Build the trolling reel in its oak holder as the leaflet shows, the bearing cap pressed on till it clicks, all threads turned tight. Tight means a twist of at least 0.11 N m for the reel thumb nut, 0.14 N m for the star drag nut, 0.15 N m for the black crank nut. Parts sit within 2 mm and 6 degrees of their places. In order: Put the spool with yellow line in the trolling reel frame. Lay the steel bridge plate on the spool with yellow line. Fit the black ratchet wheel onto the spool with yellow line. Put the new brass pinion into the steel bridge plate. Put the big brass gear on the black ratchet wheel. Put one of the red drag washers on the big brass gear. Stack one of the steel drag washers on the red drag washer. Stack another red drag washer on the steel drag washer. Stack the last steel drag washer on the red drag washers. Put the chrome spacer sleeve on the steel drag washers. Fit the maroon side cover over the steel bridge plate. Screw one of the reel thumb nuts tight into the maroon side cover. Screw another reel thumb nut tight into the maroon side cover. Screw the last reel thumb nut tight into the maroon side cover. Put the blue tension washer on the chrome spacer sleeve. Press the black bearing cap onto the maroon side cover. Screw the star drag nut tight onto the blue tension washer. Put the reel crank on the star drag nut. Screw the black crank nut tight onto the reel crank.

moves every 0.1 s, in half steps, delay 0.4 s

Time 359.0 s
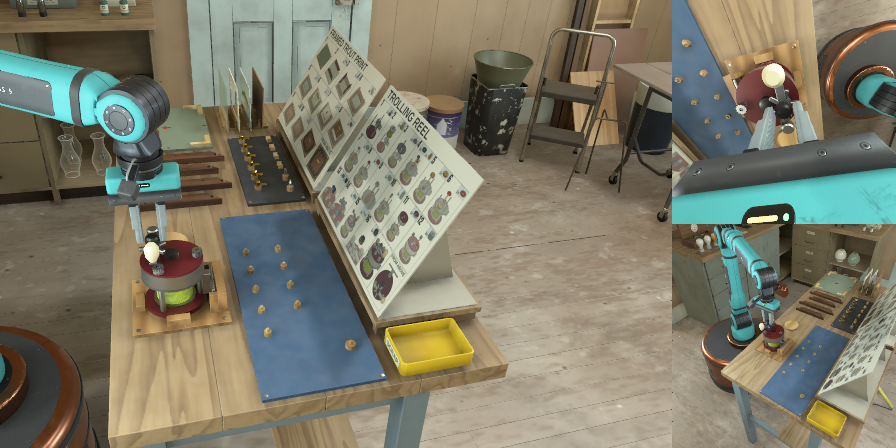C533 R427649465500600500404500471026

hold
R497496500500500500474
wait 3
R497496500501524499500
R497496500501570499500
R497496500500612500500
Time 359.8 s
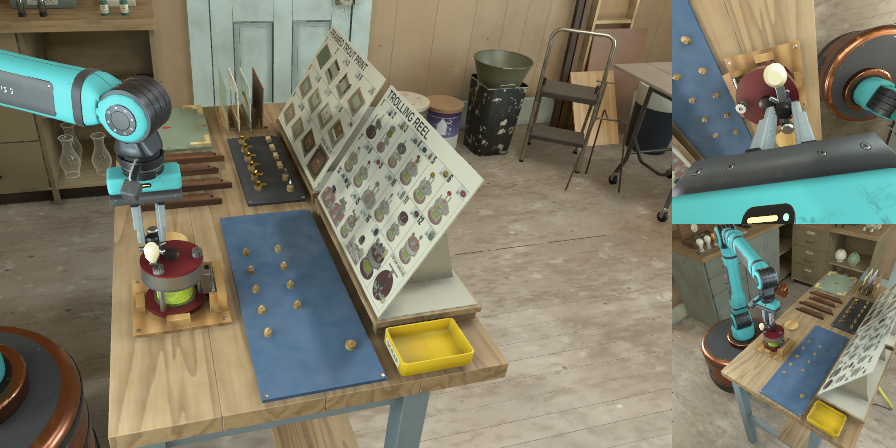C533 R427649465500600500405500470022

R497496500500636500500
R497496500500642500500
R497496500500642500500
R497496500500642500500
R497496500499642499500
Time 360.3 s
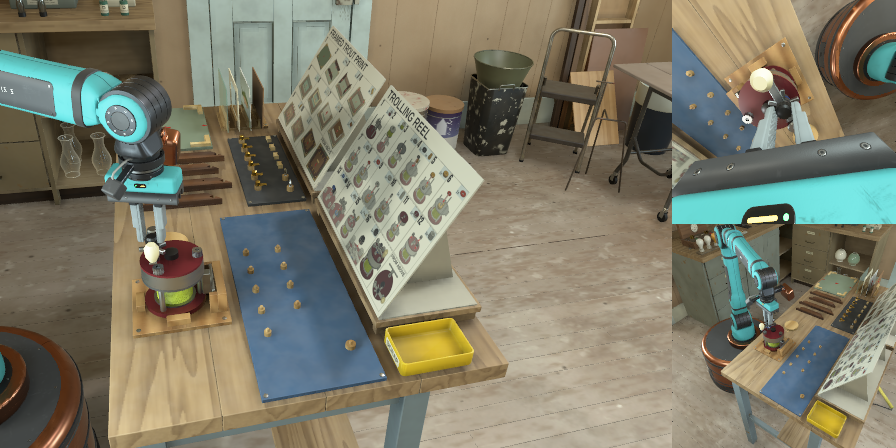C533 R427649465500600500401500511022

R497496500499644499500
R497496500499644499500
R497496500499644499500
R497496500499642499500
R497496500499642499500
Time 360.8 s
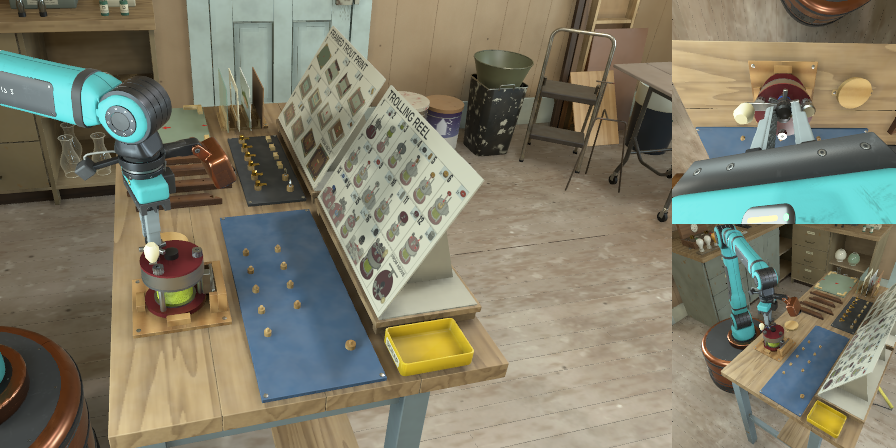C533 R427649465500600500459500591022

R497496500500642500500
R497496500499644501500
R497496500499644501500
R497496500499642501500
R497496500499642501500
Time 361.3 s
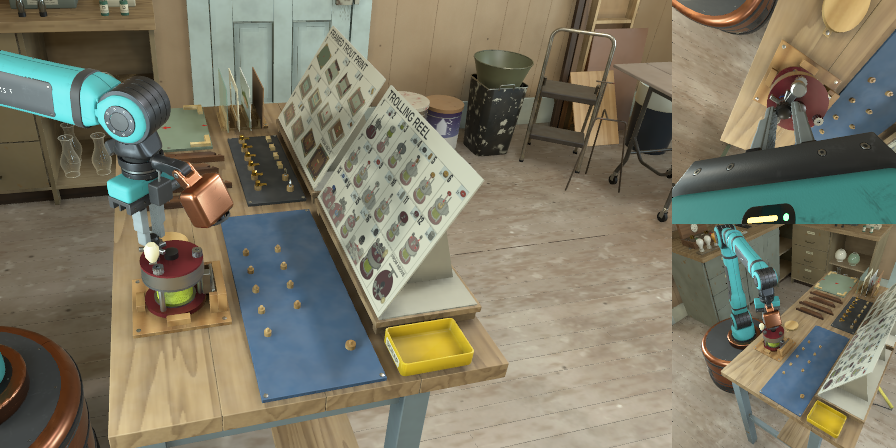C533 R427649465500600500559499581022

R497496500499642501500
R497496500499644501500
R497496500500644500500
R497496500500644500500
R497496500500642500500
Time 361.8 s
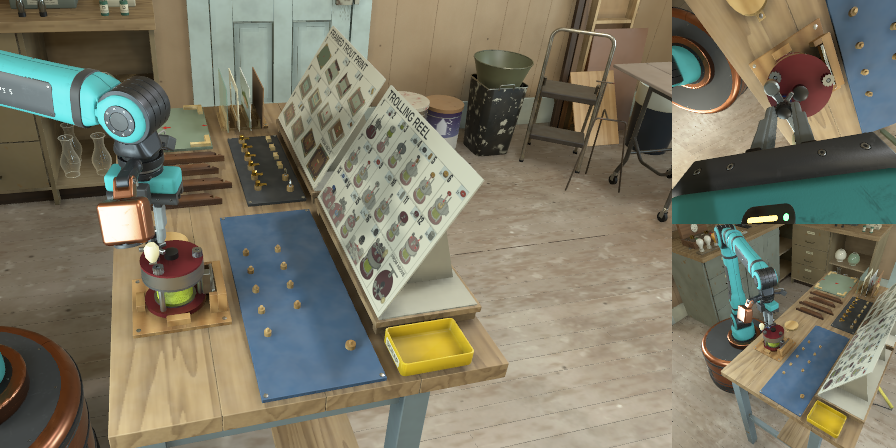C533 R427649465500600500599500490022

R497496500501642501500
R497496500501618501500
R497496500500574500500
R497496500500530500510
R497496500500506500504
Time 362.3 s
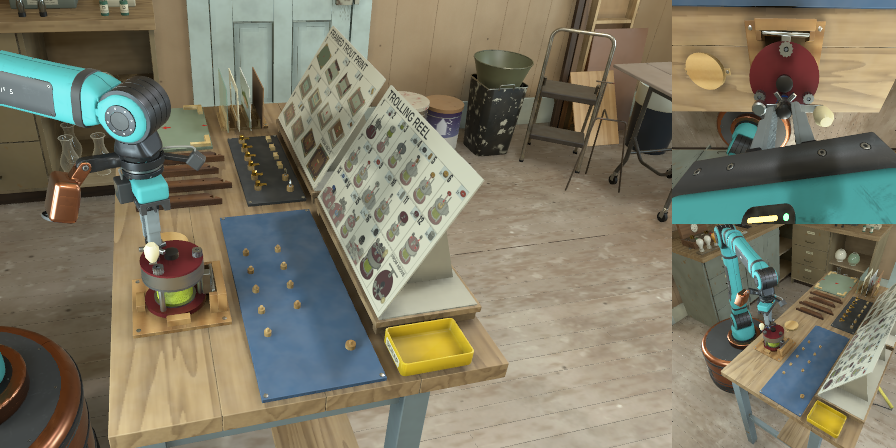C533 R427649465500600500541500409022

hold
hold
R496496501501500499503
R496494501
R496492501500476500500
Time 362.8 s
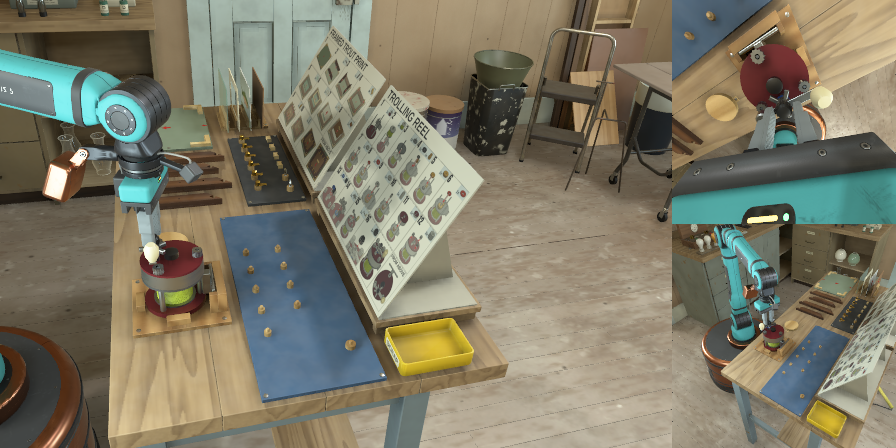C533 R427649465500600499499499400026

R497494500500430500500
R497496500500388500500
R497498500500364500500
R497498500500358500500
R497498500500356500500
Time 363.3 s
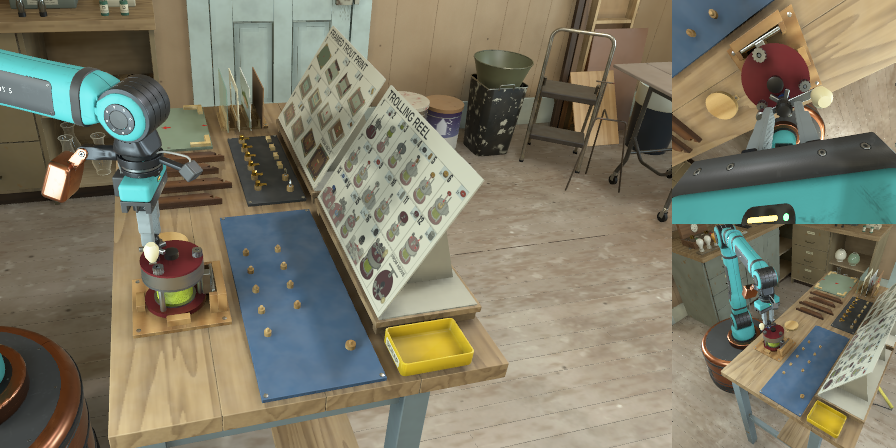C533 R427648465500600500505500400029

R497498500500356500500
R497498500499358499500
R497498500499358499500
R497496500500358497500
R497496500501356499500
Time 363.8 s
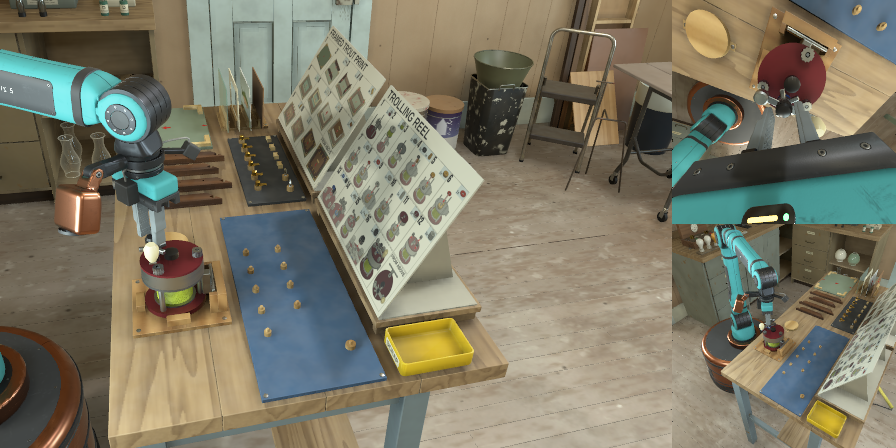C533 R427648465499600500586501448029

R497496500501356499500
R497498500500358500500
R497498500499358499500
R496498501500358500500
R496498501501356499500
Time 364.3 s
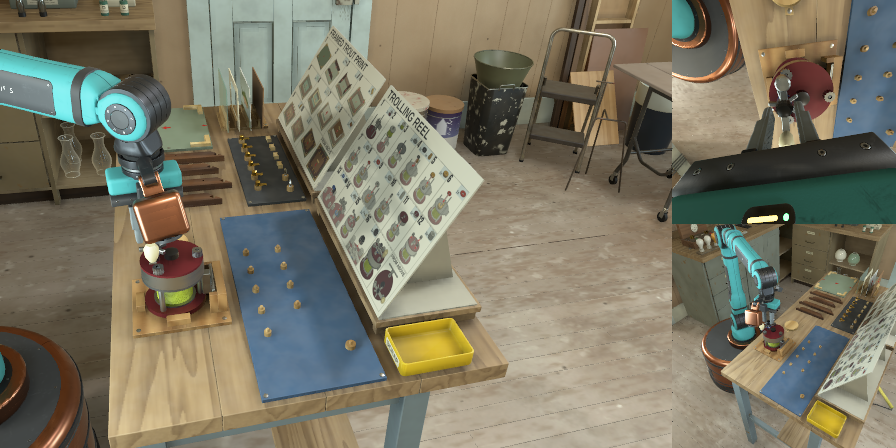C533 R427648465500600500587500548029

R497498500501356499500
R497498500501358499500
R497496500500358500500
R499496501500358500500
R499496501500356500500
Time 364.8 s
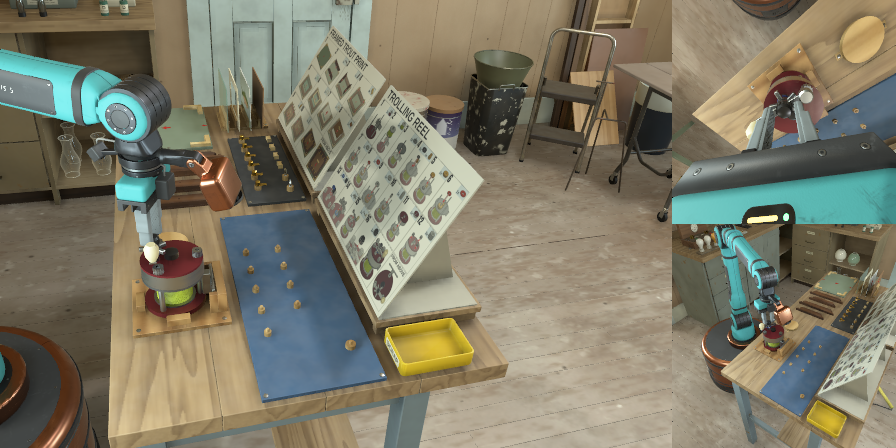C533 R427648465500600500502500600029

R497498500501358501500
R497498500501358501500
R497498500501358501500
R497498500500356500497
R497500500500356500500
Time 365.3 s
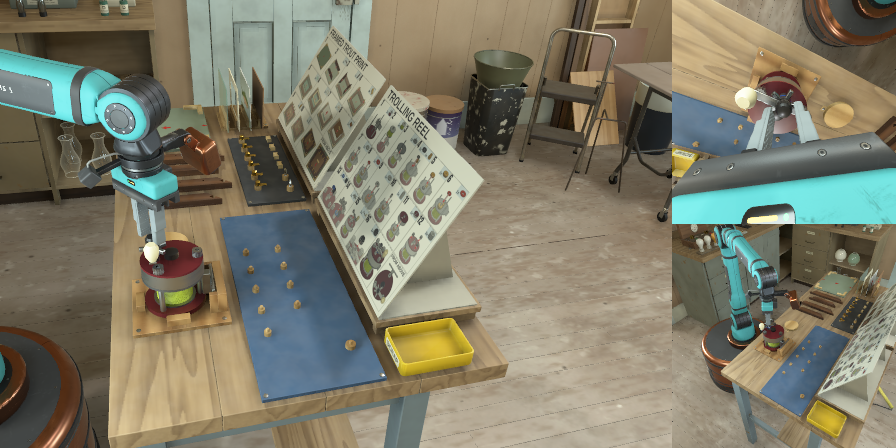C533 R427648465500600500414501552029

R497502500500382500500
R497500500500428500500
R497500500500470500500
hold
hold
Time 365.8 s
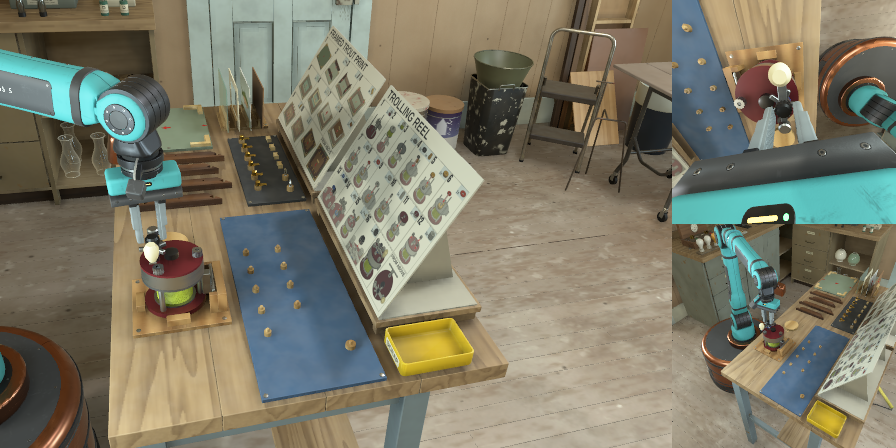C533 R427648465500600500412500452026

hold
R499496501
hold
hold
hold
R497498500500500500474
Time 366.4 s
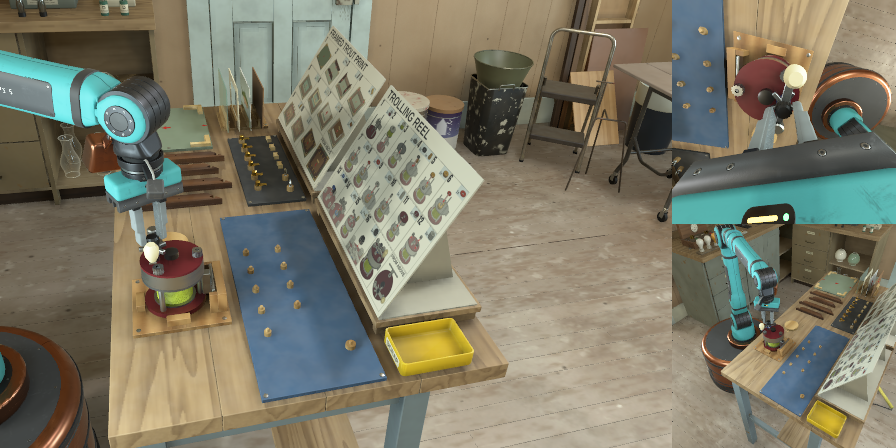C533 R427649465500600500425500434026

hold
hold
hold
R497498500500508500500
R497498500500546500500
R497498500500590500500
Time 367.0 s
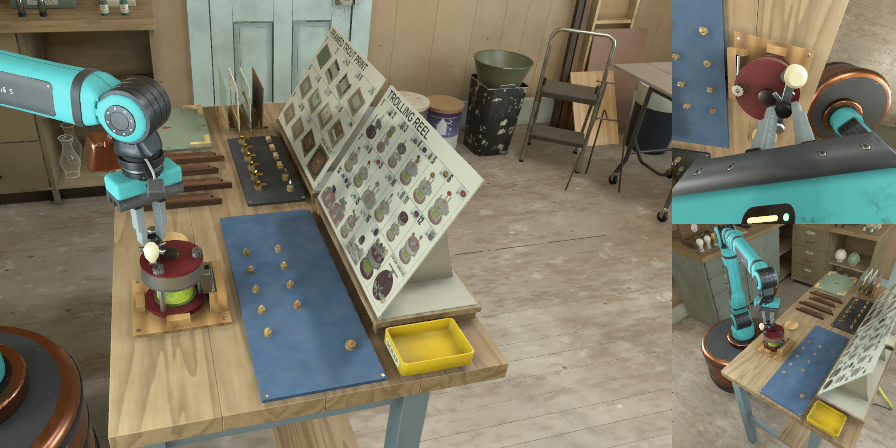C533 R427649465500600500425500434022

R497498500500624500500
R497498500500638500500
R497498500500640500500
R497498500500642500500
R497498500500640500500
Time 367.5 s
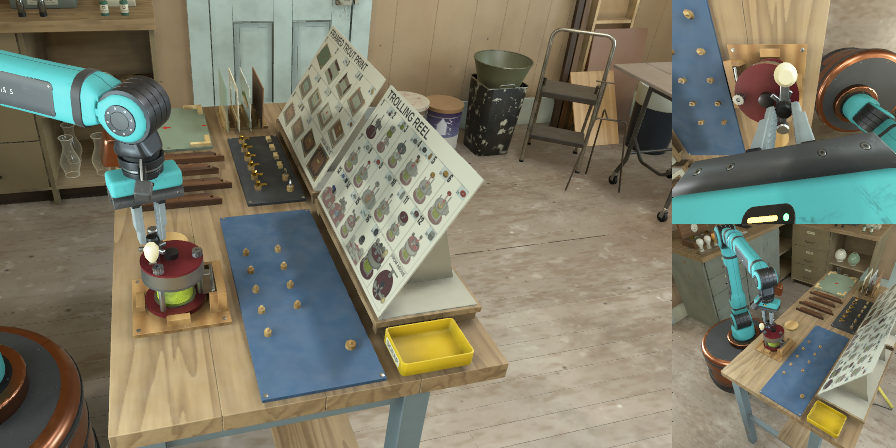C533 R427649465500600500408500460022

R497498500500642500500
R497498500500642500500
R497498500500642500500
R497498500500640500500
R497498500500640500500
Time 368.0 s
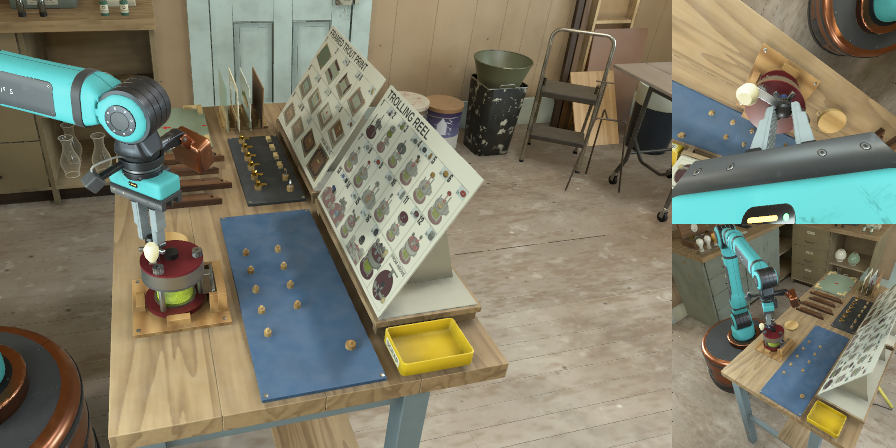C533 R427649465500600500418500557022

R497498500500640500500
R497498500500642500500
R497498500500642500500
R497498500500642500500
R497498500500640500500
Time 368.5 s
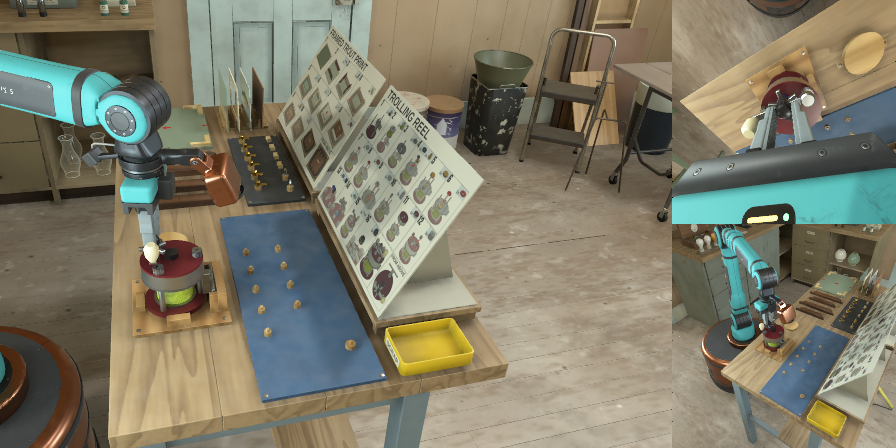C533 R427649465500600500507500600022

R497498500500640500500
R497496500499642501500
R497496500499642501500
R497496500499642501500
R497496500499642501500
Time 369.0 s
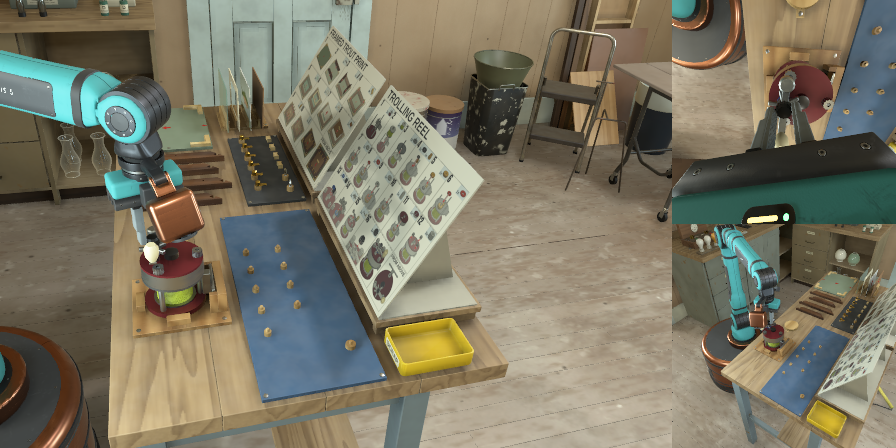C533 R427649465500600501589500545022

R497496500500642500500
R497496500500636500500
R497496500500598500500
hold
hold
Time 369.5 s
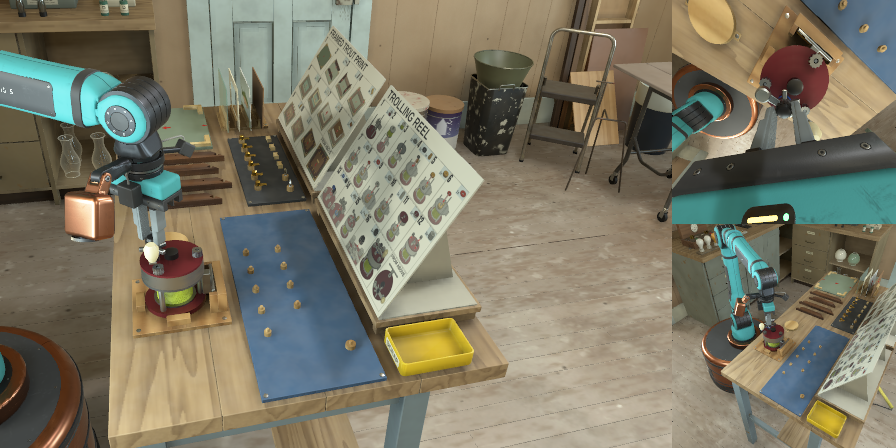C533 R427649465500600500585500447022

hold
R497498500
hold
R497498500500512500500
R497498500500532500500
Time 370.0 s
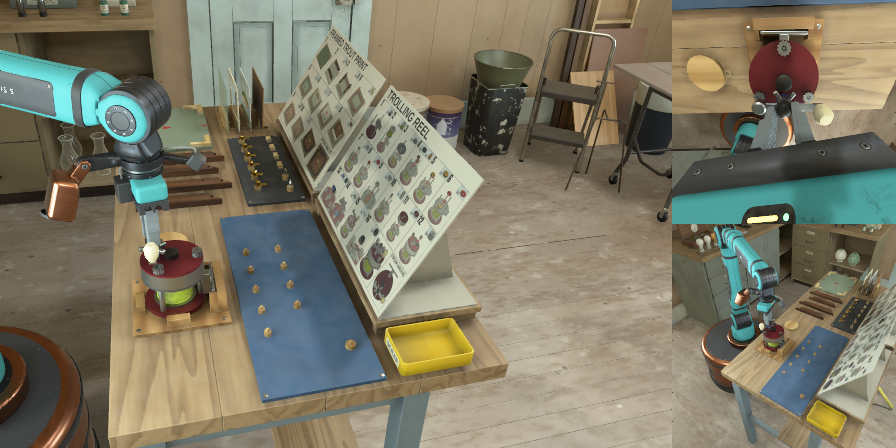C533 R427649465500600500546500411021

R497498500500540500500
hold
R499498501500514500500
hold
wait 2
R497498500501500499510
